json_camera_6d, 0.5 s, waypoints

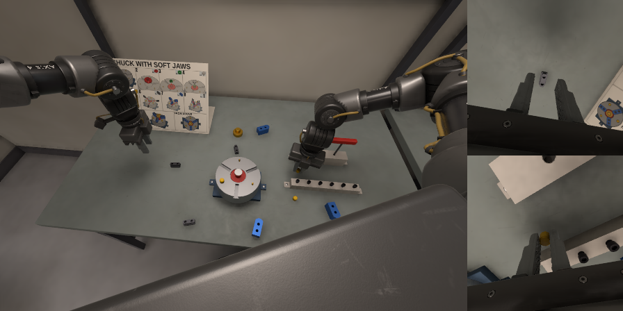R 254 54 749, 0 56 83, 93 30 -20, 14. L -307 -35 677, 0 57 82, 0 -82 57, 31. Base. Head -17 56. Camera 1511, 0 -57 -82
{"right": {"position": [0.254, 0.054, 0.749], "rotation": [0.365, -0.769, 0.525, 0.931, 0.304, -0.202], "gripper": 0.014}, "left": {"position": [-0.307, -0.035, 0.677], "rotation": [-1.000, 0.002, -0.004, -0.004, -0.823, 0.567], "gripper": 0.031}, "base": [0.000, 0.000, 0.000], "head": [-0.301, 0.970]}

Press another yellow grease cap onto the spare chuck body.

{"right": {"position": [0.118, 0.063, 0.657], "rotation": [0.363, -0.768, 0.527, 0.932, 0.301, -0.203], "gripper": 0.000}, "left": {"position": [-0.308, -0.034, 0.677], "rotation": [-1.000, 0.002, -0.003, -0.004, -0.824, 0.567], "gripper": 0.031}, "base": [0.000, 0.000, 0.000], "head": [-0.300, 0.970]}
